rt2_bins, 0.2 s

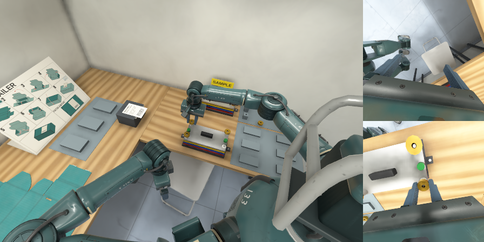R 575 -28 942, 0 0 -100, 64 77 0, 27. L 320 221 998, 0 0 -100, 100 -10 0, 110. Base. Camera 67 263 1654, 58 -26 -77, -39 -92 2

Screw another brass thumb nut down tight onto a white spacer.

0 128 128 128 128 128 77 211 128 128 128 128 128 128 0 128 128 128
